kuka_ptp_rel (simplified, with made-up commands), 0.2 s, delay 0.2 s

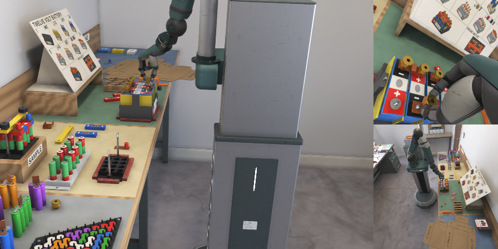R joints -62 27 138 -22 -1, 248 385 974, 0 -1 -100, 46 89 0, 7, tips 16 31 124, 16 62 126, 6 45 63. Torso joints 746. Base. Camera -1355 208 1431, 93 1 -37, 3 -100 4

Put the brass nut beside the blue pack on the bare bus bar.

PTP_REL {A1 -0.03, A2 1.67, A3 -0.13, A4 -1.53, A5 -0.18}
GRIP(0.0)
